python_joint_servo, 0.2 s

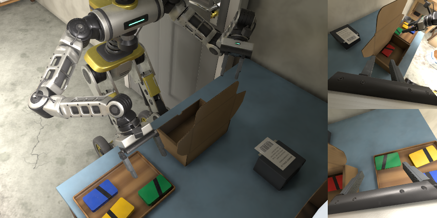R joints 55 54 -47 102 -129 74 34, 575 -292 93, 63 4 -77, 5 -100 0, 110. L joints 54 22 -14 102 67 -98 -14, 523 110 217, 40 -65 -65, -85 -53 0, 40. Torso joints 296. Base. Camera 979 -585 889, -51 44 -74, 63 77 2
right.servo_j([0.968, 0.936, -0.813, 1.772, -2.254, 1.296, 0.599])
right.gripper.move(0.110)
left.servo_j([0.942, 0.377, -0.252, 1.785, 1.161, -1.719, -0.242])
left.gripper.move(0.040)
torso.move(0.296)
base.move(0.000, 0.000, 0.000)

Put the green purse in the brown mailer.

right.servo_j([0.950, 0.958, -0.805, 1.731, -2.238, 1.248, 0.553])
